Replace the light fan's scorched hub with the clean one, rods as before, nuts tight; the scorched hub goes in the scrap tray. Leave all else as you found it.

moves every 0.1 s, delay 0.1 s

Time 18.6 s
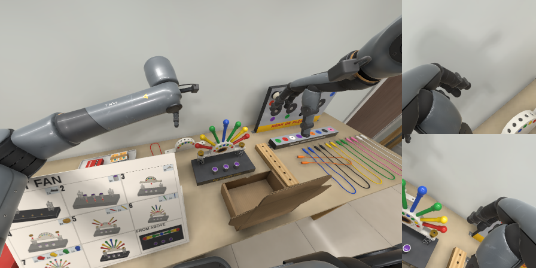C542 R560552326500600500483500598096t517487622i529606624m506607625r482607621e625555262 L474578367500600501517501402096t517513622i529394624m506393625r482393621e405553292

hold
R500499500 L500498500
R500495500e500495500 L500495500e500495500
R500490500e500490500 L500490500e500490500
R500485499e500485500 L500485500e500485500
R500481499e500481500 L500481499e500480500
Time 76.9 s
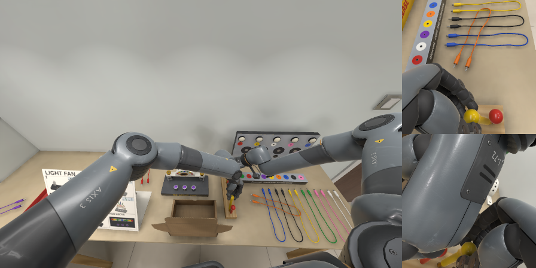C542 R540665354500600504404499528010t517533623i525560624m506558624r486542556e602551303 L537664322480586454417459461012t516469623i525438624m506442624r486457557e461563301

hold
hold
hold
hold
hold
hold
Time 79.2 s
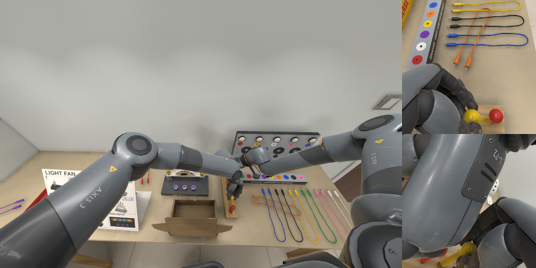C542 R540665354500600504404498528010t517533623i525560624m506558624r486542556e602551304 L537664322479586454417459461012t516469623i525438624m506442624r486457557e461564302

hold
hold
hold
hold
hold
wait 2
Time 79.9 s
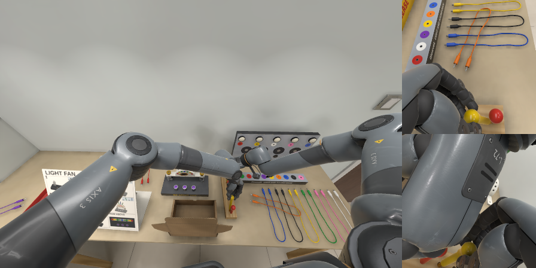C542 R540665354500600504404498528010t517533623i525560624m506558624r486542556e602551304 L537664322479586454417459461012t516469623i525438624m506442624r486457557e461564302

hold
hold
hold
hold
hold
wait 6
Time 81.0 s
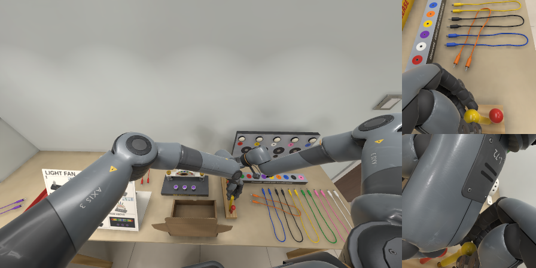C542 R540665354500600504404498528010t517533623i525560624m506558624r486542556e602551304 L537664322479586454417459461012t516469623i525438624m506442624r486457557e461564302

hold
hold
hold
hold
hold
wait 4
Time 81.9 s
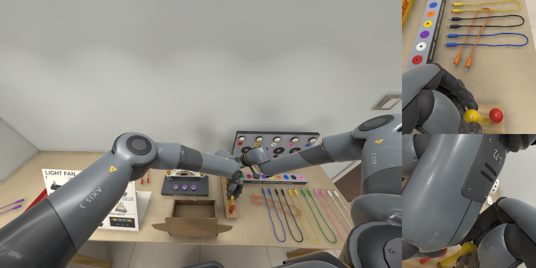C542 R540665354500600504404498528010t517533623i525560624m506558624r486542556e602551304 L537664322480586454417459461012t516469623i525438624m506441624r486457557e461564302

hold
hold
hold
hold
hold
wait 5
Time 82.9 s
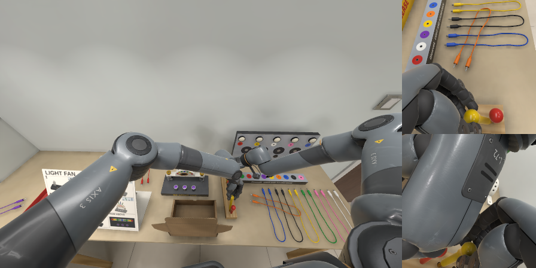C542 R540665354500600504404498528010t517533623i525560624m506558624r486542556e602551304 L537664322479586454417459461012t516469623i525438624m506441624r486457557e461564302

hold
hold
Rt502515495
hold
hold
hold
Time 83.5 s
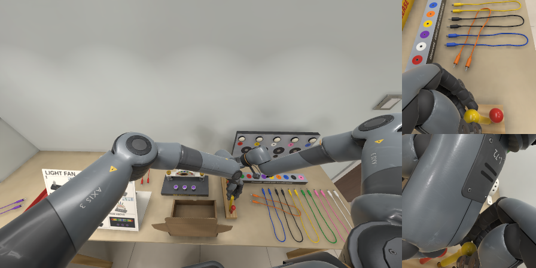C542 R540665354500600504404498528010t516533623i525560624m506558624r486542556e602551304 L537664322479586454417459461012t516469623i525438624m506441624r486457557e461564302

hold
hold
hold
hold
hold
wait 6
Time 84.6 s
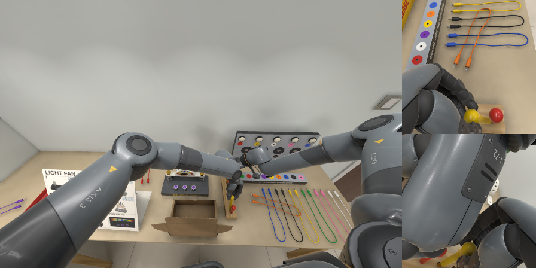C542 R540665354500600504404498528010t516533623i525560624m506558624r486542556e602551304 L537664322479586454417459461012t516469623i525438624m506441624r486457557e461564302

hold
hold
hold
hold
hold
hold
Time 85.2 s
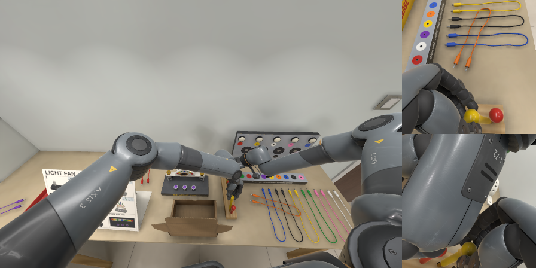C542 R540665354500600504404498528010t516533623i525560624m506558624r486542556e602551304 L537664322480586454417459461012t516469623i525438624m506441624r486457557e461564302

hold
hold
hold
hold
hold
